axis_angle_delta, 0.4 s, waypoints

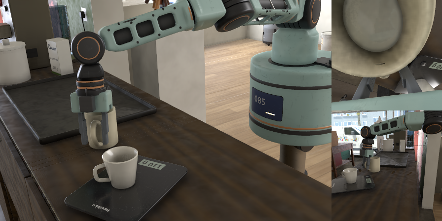R 810 80 35, 10 13 -99, -79 61 0, 40. Camera 1073 880 437, -47 -80 -37, -85 52 -6

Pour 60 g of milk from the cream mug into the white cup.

position: 0.0 0.1 -0.7; rotation: 0.05 -0.73 -0.68 0.1; gripper: 0.0
